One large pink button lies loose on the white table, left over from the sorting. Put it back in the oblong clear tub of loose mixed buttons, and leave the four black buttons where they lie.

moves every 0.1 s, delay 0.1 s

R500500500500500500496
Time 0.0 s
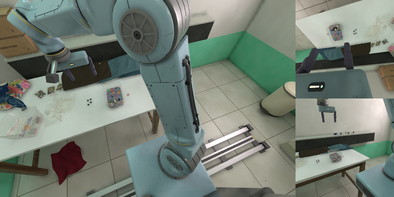C555 R428587337500600500406500465072e500521303

R502504503499504500500
R506509508498509501493
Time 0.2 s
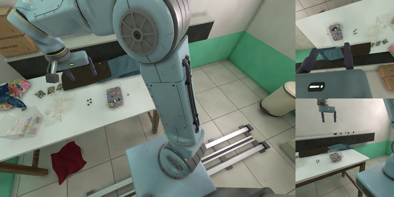C555 R428587337500600500406500466069e500521303

R511517516498513501500
R515524522497515501495
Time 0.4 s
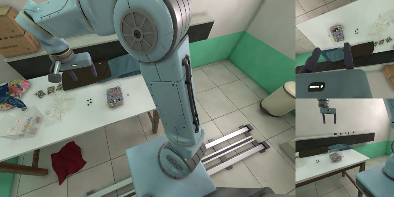C555 R429590339499600498404499474065e500521303

R518531527497516501500
R521534530497517501496
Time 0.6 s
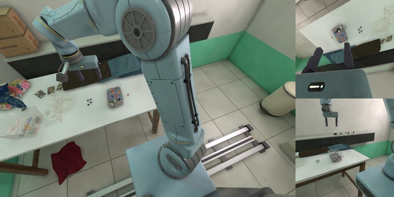C555 R433596344498600496401498485060e501522305

R521534529497517501500
R521535531496517501495
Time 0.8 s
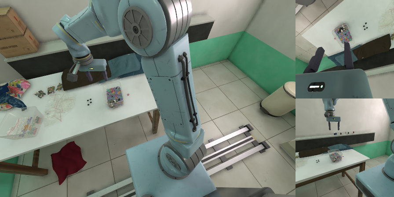C555 R438604351497600494400497498056e501523309

R520535530496517501500
R520536530497518501496
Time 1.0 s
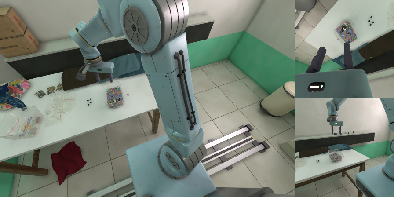C555 R442611357495600491401496511051e501525313

R520536530497518502500
R520536529497518502495
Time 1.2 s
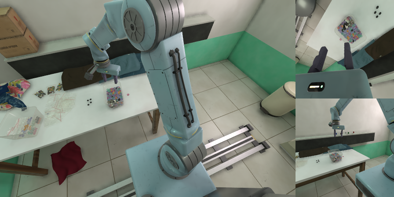C555 R446619364493599490403496525047e500527318

R520537530497518501500
R519537528497518501495
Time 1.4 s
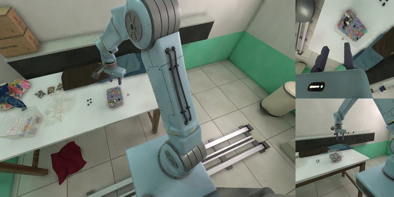C555 R451627370490599489408495538042e500530324

R519538528497518501500
R518538527497518501500
